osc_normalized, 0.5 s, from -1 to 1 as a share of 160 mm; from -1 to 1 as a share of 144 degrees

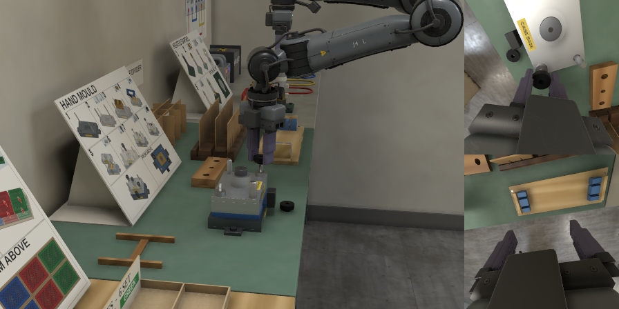R 250 -199 283, 0 0 -100, 0 -100 0, 94. L 265 197 113, 1 0 -100, 86 -51 0, 30. Base. Camera 148 1473 536, 13 -94 -31, -99 -14 1

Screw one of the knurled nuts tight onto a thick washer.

[0.000, 0.000, 0.000, 0.000, 0.000, 0.000, -1.00, -0.001, 0.001, -0.032, 0.000, 0.000, 0.000, 0.97, 0.000, 0.000, 0.000]
